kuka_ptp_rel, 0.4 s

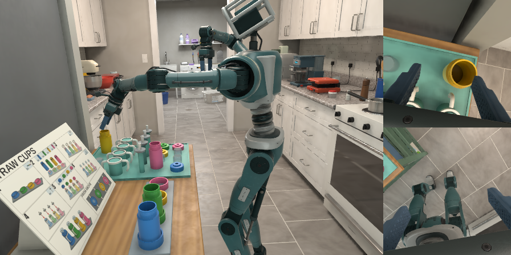R joints 128 46 -92 120 -54 98 -104, 316 -156 371, 0 0 -100, 0 -100 0, 110. L joints 93 36 -104 65 -108 64 61, 676 313 162, 45 20 -87, 42 -91 0, 72. Torso joints 468. Base. Camera -205 1281 522, 38 -87 -30, -92 -39 -3

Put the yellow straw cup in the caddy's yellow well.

L: PTP_REL {A1 -2.05, A2 -6.50, A3 0.86, A4 -9.35, A5 1.00, A6 -1.12, A7 -2.49}
